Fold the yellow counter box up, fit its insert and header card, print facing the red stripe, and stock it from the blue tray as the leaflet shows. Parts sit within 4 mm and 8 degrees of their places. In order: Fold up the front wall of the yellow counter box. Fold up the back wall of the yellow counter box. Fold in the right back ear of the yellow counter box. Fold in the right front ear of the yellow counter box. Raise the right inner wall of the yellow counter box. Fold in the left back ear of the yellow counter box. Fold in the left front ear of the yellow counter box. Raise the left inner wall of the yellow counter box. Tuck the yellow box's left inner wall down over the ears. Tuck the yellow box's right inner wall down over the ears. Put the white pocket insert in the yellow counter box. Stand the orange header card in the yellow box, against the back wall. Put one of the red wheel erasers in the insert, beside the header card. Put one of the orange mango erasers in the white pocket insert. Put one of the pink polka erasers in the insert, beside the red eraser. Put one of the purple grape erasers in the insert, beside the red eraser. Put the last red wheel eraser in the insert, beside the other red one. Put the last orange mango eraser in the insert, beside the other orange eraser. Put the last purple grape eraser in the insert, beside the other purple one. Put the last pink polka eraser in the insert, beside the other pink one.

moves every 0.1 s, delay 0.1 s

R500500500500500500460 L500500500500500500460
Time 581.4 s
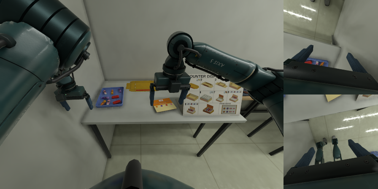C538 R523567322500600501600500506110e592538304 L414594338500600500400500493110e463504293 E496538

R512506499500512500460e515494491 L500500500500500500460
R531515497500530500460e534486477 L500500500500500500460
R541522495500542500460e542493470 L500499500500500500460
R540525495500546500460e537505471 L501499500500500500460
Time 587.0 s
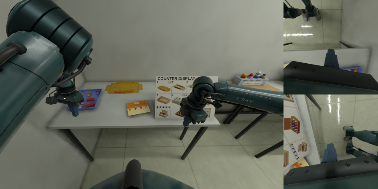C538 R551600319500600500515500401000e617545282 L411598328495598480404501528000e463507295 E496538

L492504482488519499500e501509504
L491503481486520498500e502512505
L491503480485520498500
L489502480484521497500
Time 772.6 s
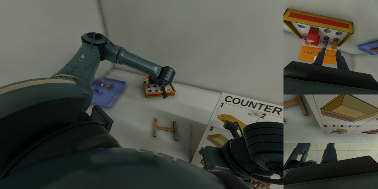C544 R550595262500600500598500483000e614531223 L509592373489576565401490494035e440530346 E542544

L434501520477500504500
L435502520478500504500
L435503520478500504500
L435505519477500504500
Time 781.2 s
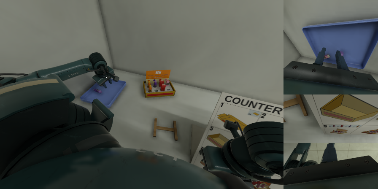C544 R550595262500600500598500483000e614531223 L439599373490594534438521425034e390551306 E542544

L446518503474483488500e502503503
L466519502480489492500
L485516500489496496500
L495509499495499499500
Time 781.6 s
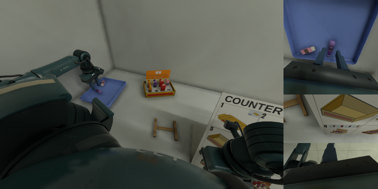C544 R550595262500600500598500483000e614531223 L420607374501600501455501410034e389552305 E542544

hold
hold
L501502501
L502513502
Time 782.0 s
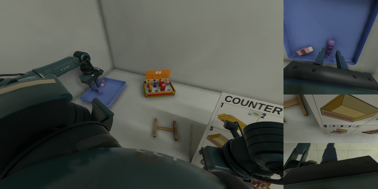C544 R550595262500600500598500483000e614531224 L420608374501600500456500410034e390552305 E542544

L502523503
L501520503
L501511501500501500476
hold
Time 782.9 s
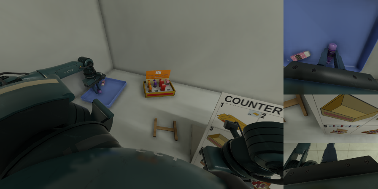C544 R550595262500600500598500483000e614531224 L420615375500600499455500411021e390551307 E542544

L512496495500507500500
L524493490501515500500e500503499
L535494486501525501500e501500502
L540498483500533501500e502497505
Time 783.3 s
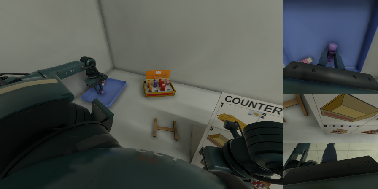C544 R550595262500600500598500483000e614531224 L429613371500600501437500422021e390551307 E542544

L540501483499536501500e504495509
L536502485499533500500
L523504491500521500500
L509506496
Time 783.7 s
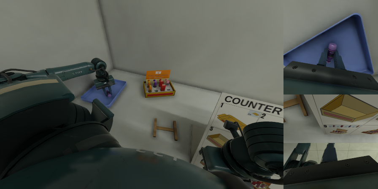C544 R550595262500600500598500483000e614531224 L443614365499600500410500457021e392549311 E542544

hold
L500501500
hold
hold
L500500500500500500514
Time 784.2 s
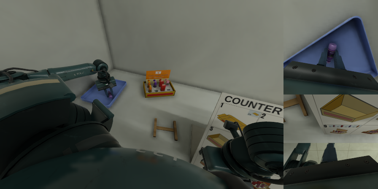C544 R550595262500600500598500483000e614531224 L444615364500600500410500457021e392549311 E542544

L500500500500500500511
hold
hold
L499500500492500496500
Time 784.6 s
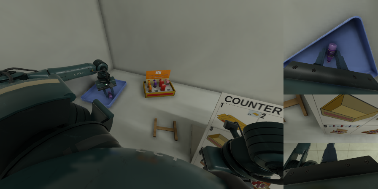C544 R550595262500600500598500483000e614531224 L444615364500600500410500457032e392549311 E542544

L498498501479500490500
L499497502474500487500
L500497502478501489500
L500498501482501491500
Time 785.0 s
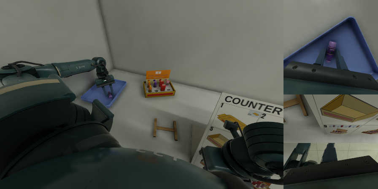C544 R550595262500600500598500483000e614531223 L443614365515594469410500457032e398544319 E542544

L500499500483500492500
L500500501487500494500
L500501501494500497500
L500501500499500499478
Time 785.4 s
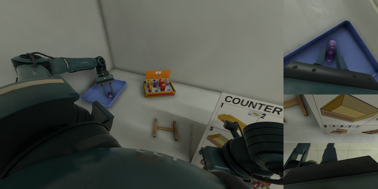C544 R550595262500600500598500483000e614531223 L443614366522585453410500457032e404541326 E542544

hold
hold
hold
hold
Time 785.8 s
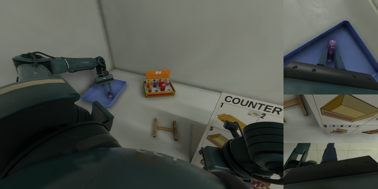C544 R550595262500600500598500483000e614531224 L443614366522585453410500457021e404541326 E542544

hold
L503486500
L506460499501501500500
L515443500507502500500
L527443502517503502500
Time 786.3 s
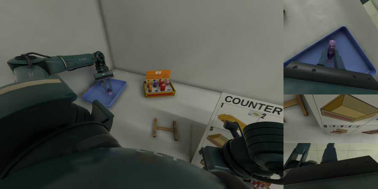C544 R550595262500600500598500483000e614531224 L446600366522587457409502459021e401542323 E542544

L540453504525504504500
L552464505530505505500
L561474506531505505500
L565483506529505506500
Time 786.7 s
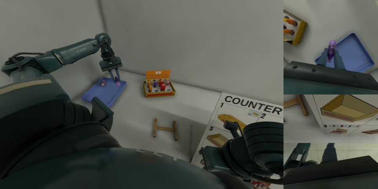C544 R550595262500600500598500483000e614531224 L467584367513599495406511468021e401540324 E542544

L567489505528505506500
L568493504528505506500e540480532
L568497504529505507500
L568501504531505508500
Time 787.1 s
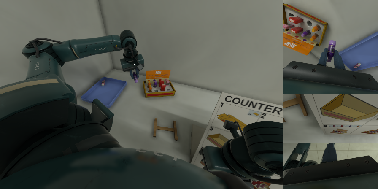C544 R550595262500600500598500483000e614531224 L495581369504594535403511480021e419531337 E542544

L564507505534504511500
L558515505538504513500
L545524504536503512500
L527531503527501508500
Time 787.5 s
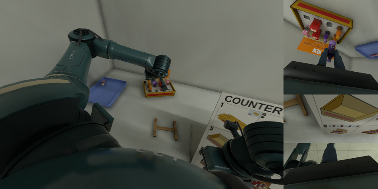C544 R550595262500600500598500483000e614531224 L518587371494564577400502490021e452529348 E542544

L511527502516500504500
L502515501
hold
L499500501500500500500
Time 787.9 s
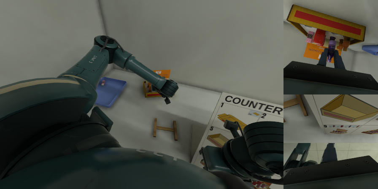C544 R550595262500600500598500483000e614531223 L521594371492552585400500491021e462533348 E542544

hold
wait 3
L499500501
hold
hold
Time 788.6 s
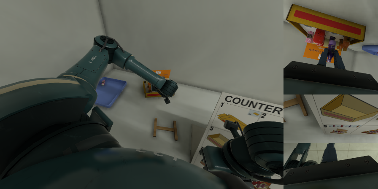C544 R550595262500600500598500483000e614531223 L521594372492552585400500491021e461533348 E542544

hold
L501511501491500499500
L502521501482500498500
L501519501486500499500
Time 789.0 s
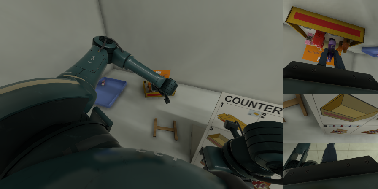C544 R550595262500600500598500483000e614531223 L521598372493562578400500490021e459534348 E542544

L501512501
L500507502
L500504503502500500500
L500504500508500501500
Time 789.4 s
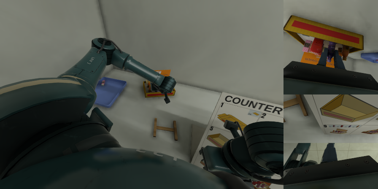C544 R550595262500600500598500483000e614531223 L521602373493565576400500490021e459535348 E542544

L501505496513500501500
L501503496510500501500
hold
hold
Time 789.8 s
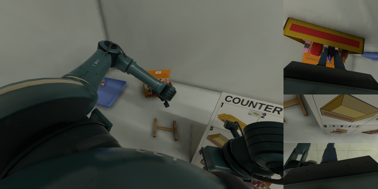C544 R550595262500600500598500483000e614531223 L522603372492555583400500491021e463537348 E542544

hold
L499502499501493500500
L499503498503486500500
L499504498502483501500
L499504499501485500500
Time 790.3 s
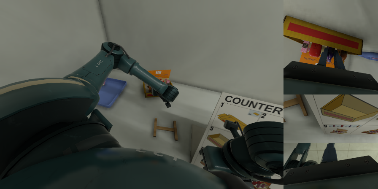C544 R550595262500600500598500483000e614531223 L521604371481552583402500478021e470540348 E542544

L499503500500491500500
hold
hold
L499501500500500500515
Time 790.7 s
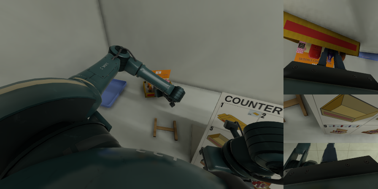C544 R550595262500600500598500483000e614531224 L521605372472552581406500467021e473541347 E542544

L499501500500500500504
L499501500
hold
L501498498e501496500
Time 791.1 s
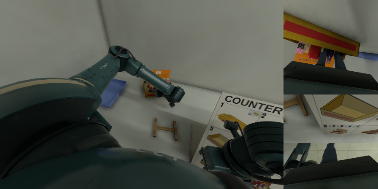C544 R550595262500600500598500483000e614531223 L521605371472552581406500467025e473541347 E542544

Re500499500 L504488489e508484498
L505476481499500500500e508477498
L494468486498501500500e490476501
L477467497495501500506e469473503
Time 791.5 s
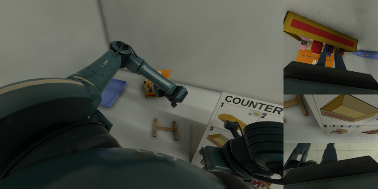C544 R550594262500600500598500483000e614530224 L522597366472552580405500467025e473533347 E542544

L457475510491502500500e443474503
L444485517488503499500
L437493520487503498500
L436497520488503498500
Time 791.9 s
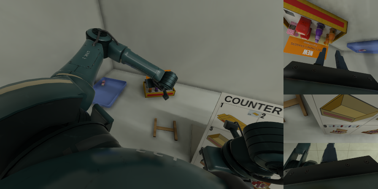C544 R550595262500600500598500483000e614531223 L503589371476564573404497471031e443527346 E542544

L435499521490502498500
L434500521490502499500
L434501521490502499500
L434502520491502499500
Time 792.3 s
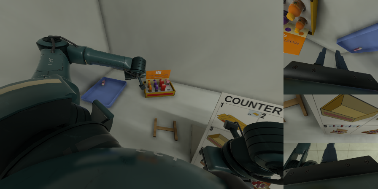C544 R550595262500600500598500483000e614531223 L476589379481576562403495476031e410536332 E542544

L434504520491502499500
L434506519490503498500e468530460
L435508519489504498500e477526466
L436513518487504497500e485520474
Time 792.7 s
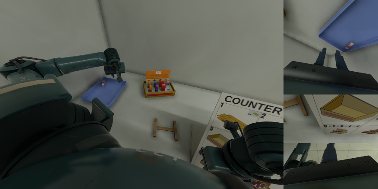C544 R550595262500600500598500483000e614531223 L452590387485584553402496479031e397545318 E542544

L441521516485505496500
L447528514484505496500
L464532509487504497500
L482532505492502497500
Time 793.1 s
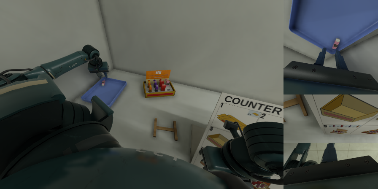C544 R550595262500600500598500483000e614531224 L428598394494594534401499487031e393551311 E542544

L494520502e502502503
hold
L500500499
hold
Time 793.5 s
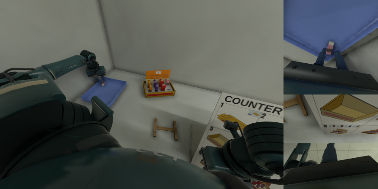C544 R550595262500600500598500483000e614530224 L423607396497596528401501488031e393550312 E542544

L501502500
L502512502500501500500
L504522503499502500500
L503520502
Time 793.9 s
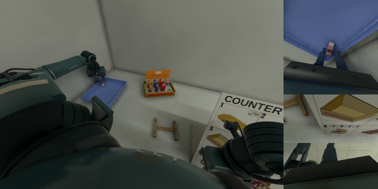C544 R550595262500600500598500483000e614530224 L423610396497596527401500489031e394549313 E542544

L501511501500501500500e501494503
L500505499e500496501
Le500497501
hold
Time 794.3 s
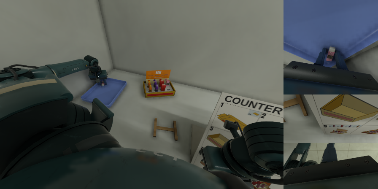C544 R550595262500600500598500483000e614530224 L424615396498596527400500490031e394548314 E542544

L500499500500500500478
hold
hold
hold
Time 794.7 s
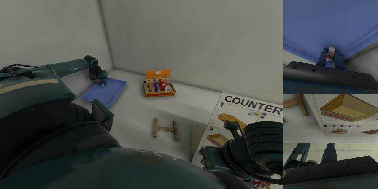C544 R550595262500600500598500483000e614530224 L424615396498596527400500490020e394547314 E542544

L502500498
L510496489
L519493478500499500500
L528495467500498500500e493507487
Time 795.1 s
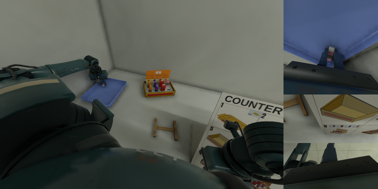C544 R550595262500600500598500483000e614530223 L426613393498596527400501490019e393548312 E542544

L534498461500497500500e494507488
L535501461500497500500e496503492
L531503465500497500500e498500496
L519505477e499500498
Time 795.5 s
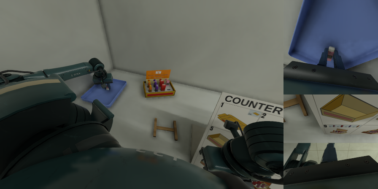C544 R550595262500600500598500483000e614530224 L440613377496596527401500486019e391550308 E542544

L507505491e500500500
L502504499e500501500
hold
hold
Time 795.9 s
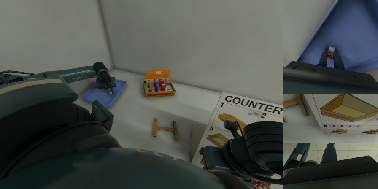C544 R550595262500600500598500483000e614530223 L443615373496596527401500485019e391550308 E542544

L499501500
hold
hold
L500500499500500500514
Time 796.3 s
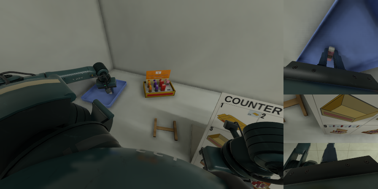C544 R550595262500600500598500483000e614531224 L443615373496596527401500485019e391550308 E542544

L500500500500500500512
L500500500
hold
L500501501491500499500
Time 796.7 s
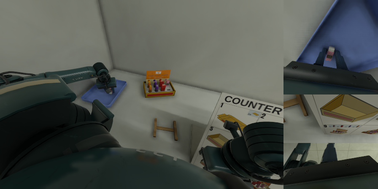C544 R550595262500600500598500483000e614531224 L443615373496596527401500485031e391550308 E542544

L499501504477500497500
L499499507468501495500
L500498506467501494500
L500498504470500495500
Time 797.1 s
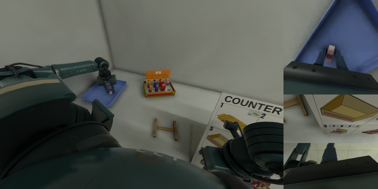C544 R550595262500600500598500483000e614531223 L442615375501600493401500486031e400543322 E542544

L500498504474500496500
Re500499500 L500499504476500496500e538493533
L500499504476500496500
L500501502482500497500
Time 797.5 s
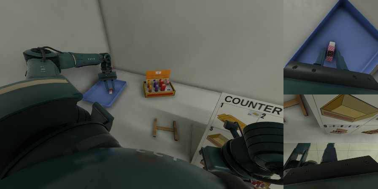C544 R550595262500600500598500483000e614530224 L442614377506590456401500486031e416539336 E542544

L501501502492500498500
L499502500498500500478
hold
hold
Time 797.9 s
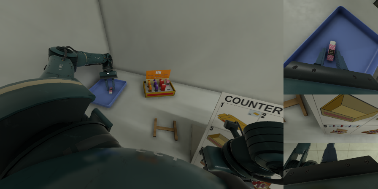C544 R550595262500600500598500483000e614530224 L442614377508583445401500486023e422540340 E542544

hold
hold
hold
L503487500
L507460500501499500500
